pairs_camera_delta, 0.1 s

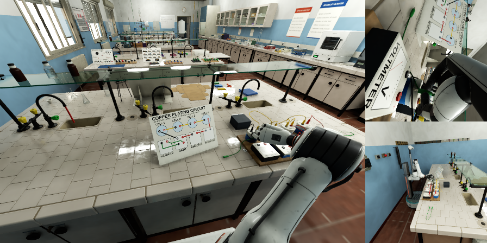R 505 79 888, 13 -14 98, -98 -16 11, 0, tips 25 53 154, 26 80 157, 9 64 89, -15 61 79, -31 59 72. Base. Camera 1599, 0 -81 -59

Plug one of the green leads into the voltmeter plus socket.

position x=+8 y=+5 z=-12 grip=+1 thumb thumb_x=+1 thumb_y=+8 thumb_z=-3 index index_x=+1 index_y=-8 index_z=-4 middle middle_x=+0 middle_y=+0 middle_z=+0 ring ring_x=+0 ring_y=+0 ring_z=+0 little little_x=+1 little_y=+0 little_z=+0 | base forward=+0 left=+0 turn_left=+0.0
